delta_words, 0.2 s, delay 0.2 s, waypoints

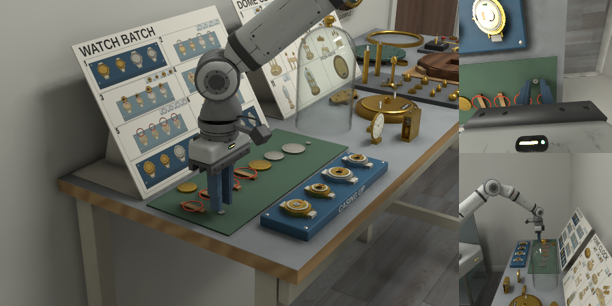R -18 534 982, 1 100 0, -58 1 -81, 19. Camera 565, 0 41 91, 100 1 0

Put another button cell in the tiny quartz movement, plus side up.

R down 12 tipnear 1
